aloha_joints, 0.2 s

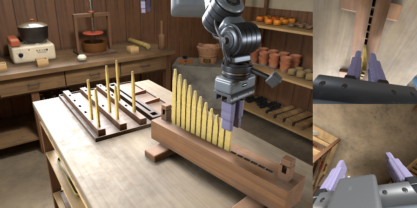R joints -20 121 19 116 -73 24 130, 397 -431 1193, 0 0 -100, 0 -100 0, 94. L joints 61 125 -140 52 -25 52 10, -250 817 1047, 0 0 -100, 54 84 0, 20. Torso joints 692. Base. Camera -267 1495 1376, 27 -88 -39, -96 -29 -1
[1.068, 2.174, -2.442, 0.905, -0.437, 0.908, 0.180, 0.21, -0.342, 2.105, 0.324, 2.025, -1.277, 0.417, 2.266, 1.00, 0.692, 0.000, 0.000, 0.000]

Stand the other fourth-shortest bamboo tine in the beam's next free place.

[1.058, 2.177, -2.433, 0.909, -0.438, 0.910, 0.180, 0.21, -0.342, 2.105, 0.324, 2.025, -1.277, 0.417, 2.267, 1.00, 0.692, 0.000, 0.000, 0.000]
